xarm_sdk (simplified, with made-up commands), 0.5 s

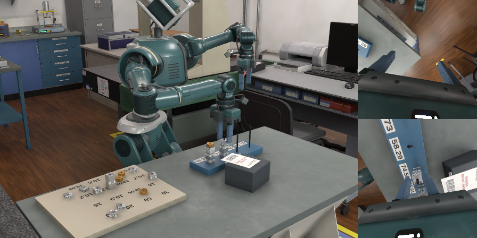R 428 -265 106, 0 0 -100, 91 -41 0, 36. L 381 169 210, 0 0 -100, 0 100 0, 110. Base. Camera 879 -1665 678, -39 86 -32, 91 41 -1
right.set_servo_cartesian([428.2, -265.0, 106.4, -179.8, -0.1, 65.7])
right.set_gripper_position(280)
left.set_servo_cartesian([380.9, 168.9, 209.6, 180.0, 0.0, -179.9])
left.set_gripper_position(850)
base.move(0.0, 0.0, 0.0)

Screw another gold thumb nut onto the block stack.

right.set_servo_cartesian([411.8, -280.9, 161.1, -179.8, -0.1, 67.7])
base.move(-0.1, -0.1, 0.0)
